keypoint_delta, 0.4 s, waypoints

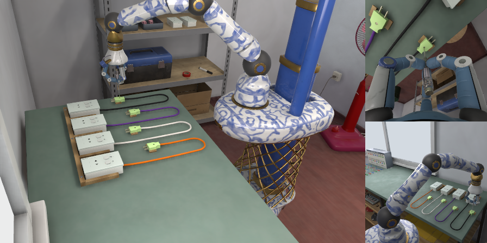R -245 593 1208, -2 100 3, -61 -3 79, 7, tips 0 -10 130, 10 4 131, -11 7 130. Base. Camera 686, 3 54 84, 100 -5 0

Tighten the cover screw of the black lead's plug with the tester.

R499502499497500506505500495t499509494i479500486m522487478 B500500500
